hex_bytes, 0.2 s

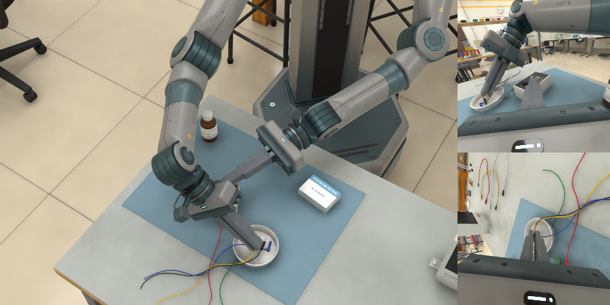R 0 1219 651, 61 73 -31, -69 68 23, 4. L -53 1195 798, -84 16 -52, -52 1 85, 0. Camera 1254, -4 81 59, 100 5 0

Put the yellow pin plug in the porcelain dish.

801822816800800800FF1800800800800800800FFE
